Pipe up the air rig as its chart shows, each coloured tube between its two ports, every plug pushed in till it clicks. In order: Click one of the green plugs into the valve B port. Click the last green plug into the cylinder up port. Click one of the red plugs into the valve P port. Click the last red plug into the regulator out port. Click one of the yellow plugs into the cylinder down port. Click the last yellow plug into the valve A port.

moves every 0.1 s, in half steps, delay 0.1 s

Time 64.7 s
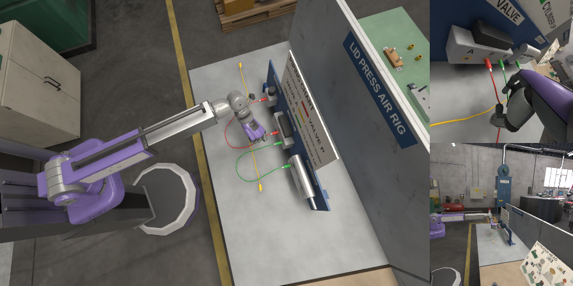C570 R512721329488599491576504435010t517527604i518568605m507536587r492532578l482532570e472669338

R504512444471472508500
R504512442471470508500
R504512442473470506500
R502514442473472506500
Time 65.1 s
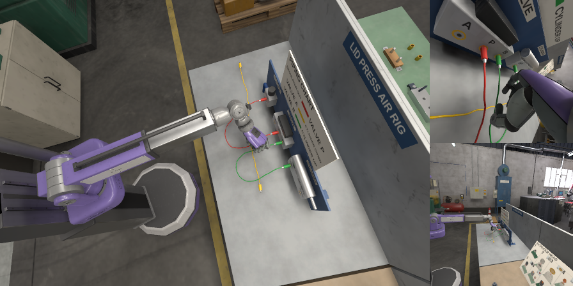C570 R513724317486594469588497452010t517527604i518568605m507536587r492532578l482532570e471675333

R502514444471472506500
R502514442471472508500
R502514442471472508500
R502514442473472506500
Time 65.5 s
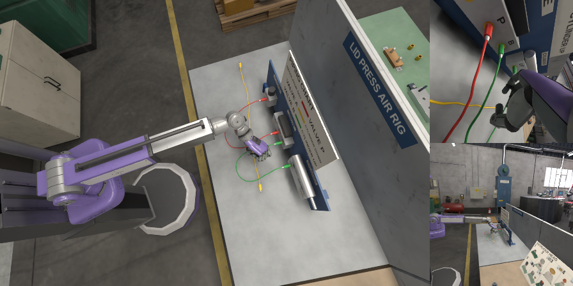C570 R514727304490585448596494472010t517527604i518568605m507536587r492532578l482532570e468681326

R502514442473472506500
R500518440471472508500
R500522442471472508500
R500528448475474506500
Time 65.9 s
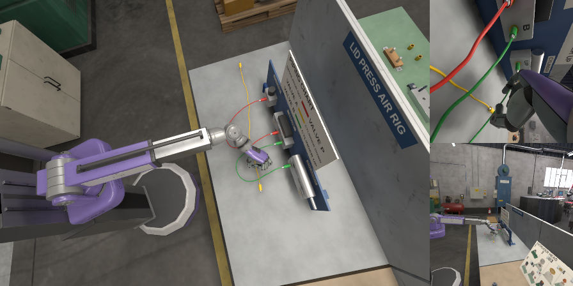C570 R515730292498573432600496493010t517527604i518568605m507536587r492532578l482532570e465688318

R501528456482478505500
R500520472488486503500
R499508486494494502500
hold
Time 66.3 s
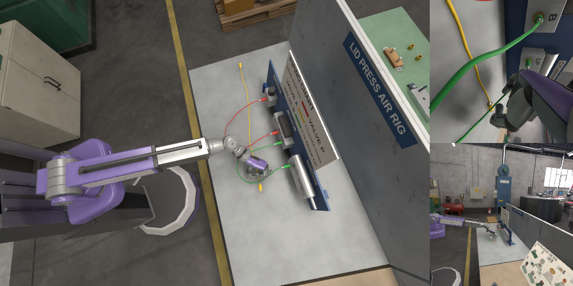C570 R516735283506562422600500508010t517527604i518568605m507536587r492532578l482532570e462695311

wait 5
R498500500
hold
hold
hold
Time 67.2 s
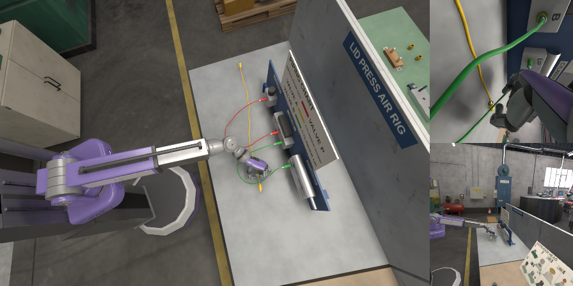C570 R516736282507562422600500509010t517527604i518568605m507536587r492532578l482532570e461696310

R499502486
R500506472500498498500
R501512460
R501516456500498498500
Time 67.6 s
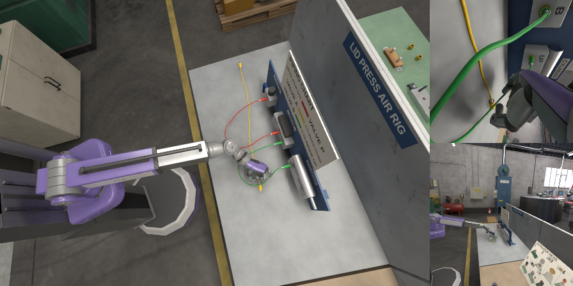C570 R516737279508562422600500510010t517527604i518568605m507536587r492532578l482532570e461697308

R503520464500498500500
R502522478
R499520490
R498516496t500501501i500498500
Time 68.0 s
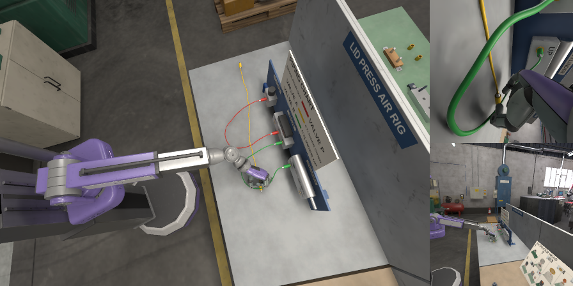C570 R517741273509562422599500511010t517527604i518568605m507536587r492532578l482532570e461700302

R498508498t500505500i500495499
R500504498
Ri501495499
R500504498i501495499
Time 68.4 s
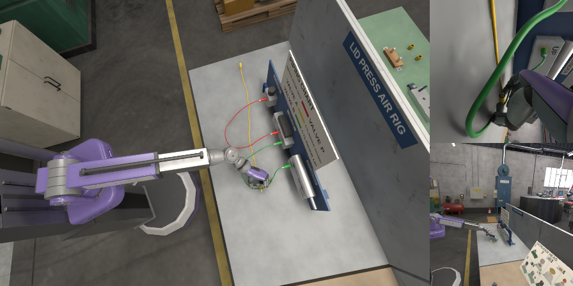C570 R517743273509562422599500511005t517530604i518565605m507536587r492532578l482532570e461702302

R498504498t501502500
Rt501503500i501495499
Rt501503500
Rt501504500
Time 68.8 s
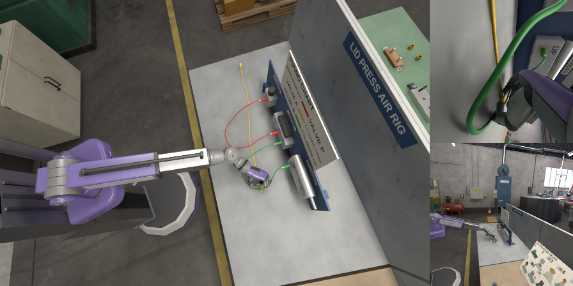C570 R517743273509562422599499511002t517533604i518563604m507536587r492532578l482532570e461702302

Ri501496499
Rt501503500i501496499
Rt501500500i500499500
Rt501505497i501493497m500499498r500499498l501500499
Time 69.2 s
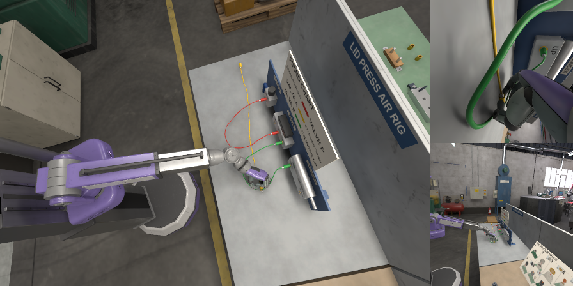C570 R517743273509562422599499511000t517535604i518562604m507536587r492532578l482532570e461702302

Rt502512493i503487493m500498496r500499496l501499496
Rt503516490i504483489m500498496l502499496
Ri503483489m500498496r500499496l502499496
Rt502516491m500498496r500499496l502499496
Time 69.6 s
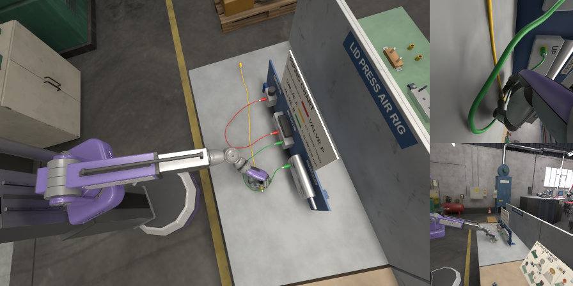C570 R517743273509562422599499511000t517537603i519559603m507534583r492531575l483531567e461702302

R498500500t503521486i504480486m500498496r500499496l501499496
R498490500498496500500t504523484i505478484m500499496r500499496l501499496
R498474498498490502500t504523483i505478483m500499496r500499496l501500497
R496452498496478504500m500499496r500499496l501500497
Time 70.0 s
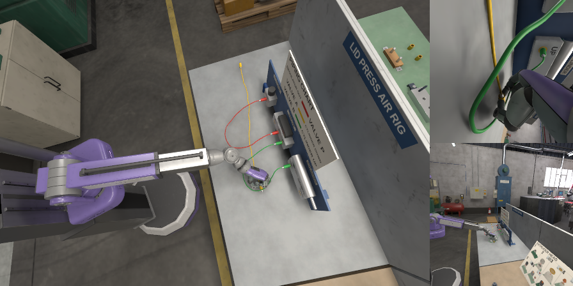C570 R517742273510561422599500513000t517537604i519559604m507532578r492529570l484530561e461702302

R494440496492468505500t503520486i504481486m500499496r500499496l500500497
R494440494490464505500t502516489i503484489m500499496r500499496
R495444490491462507500t503519487i504482487m500500496r500500496l500501498
R493450487491462507500t503521485i504480485
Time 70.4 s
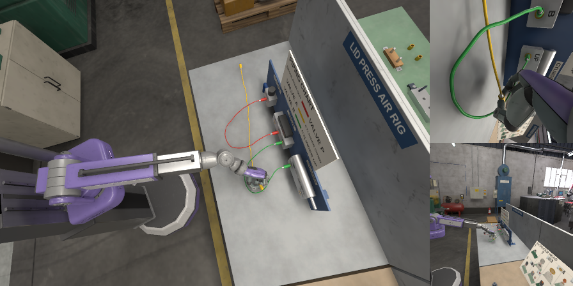C570 R517731272525558422594505533000t517537604i519559604m507531573r492528566l483530558e455693297

R493450487492460505500t504523483i505478483m500501498
R493452485492460505500t504524481i505477481m500501498r499501498
R495452486489460507500
R495454486489462507500
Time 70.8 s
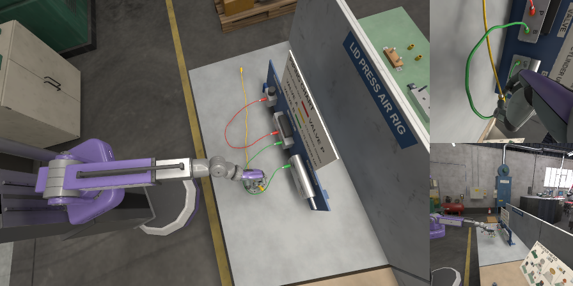C570 R516721270543555428581512557000t517537604i519559604m507532570r492529564l483531556e449684287

R495452486489460507500
R495452486491460507500
R495452484492460505500
R497454484492460505500
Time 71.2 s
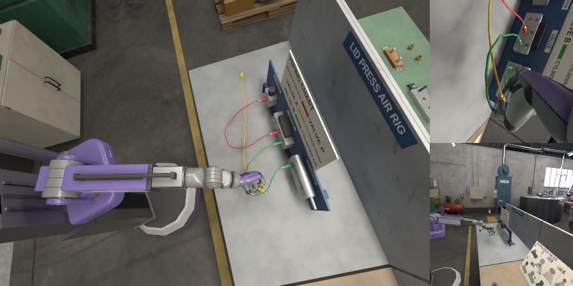C570 R516711267559553438562520576000t517537604i519559604m507532570r492529564l483531556e446675277

R499456484489460507500
R505460484489460507500
R513470483491460507500
R525480482492460505500
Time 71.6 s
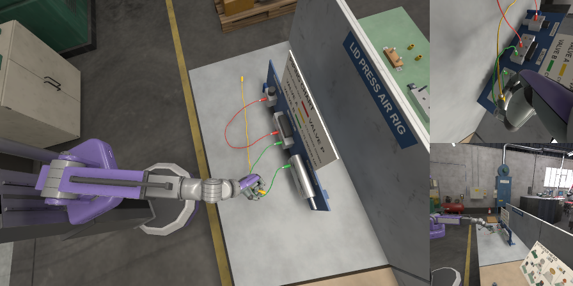C570 R517703265571552453538528588000t517537604i519559604m507532570r492529564l483531556e447667267

R536492479489460507500
R544502479489460507500
R551514484491462507500
R559534492492464505500
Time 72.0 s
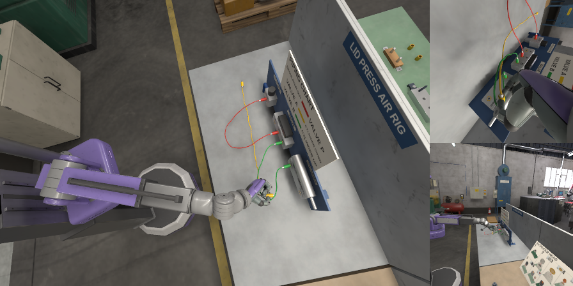C570 R525702262580553471510536593000t517537604i519559604m507532570r492529564l483531556e458663257

R562550500492466505500
R564560507494472506500
R561562510496476504500t503522484i504479484r500500498
R557558512496482504500t503518488i504483488m500500499l500500499
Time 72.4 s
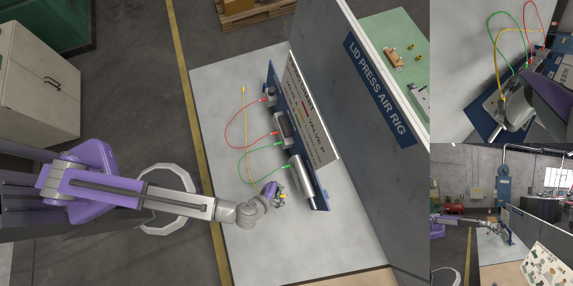C570 R538713263582555486489540591000t517537604i519559604m507532570r492529564l483531556e475669250

R549552512496486504500t502516490i503484490
R537538509498490502500t502515490i503485490l501500500
R522524506t503516489i504484489l501500501
Rt502512493i502488493
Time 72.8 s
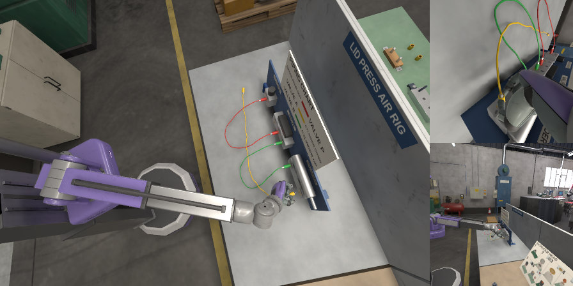C570 R548723265582556492479542588000t517537604i519559604m507532569r492529563l483531555e489677250

hold
R498496500m500500501
Rl501500502
hold
R500496500500504498500
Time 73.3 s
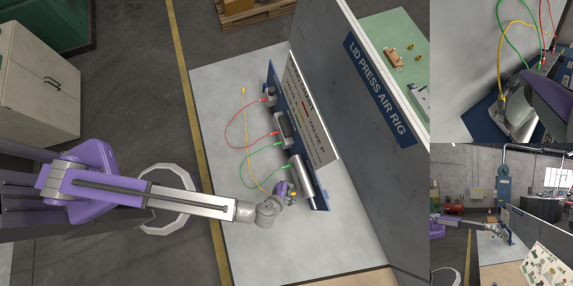C570 R548724265582556493479542588000t517537604i519559604m507532570r492529563l483531556e490679250

R502496500500508498500
R504496500500510496500
R506494500500512496500
R508494501500510496500
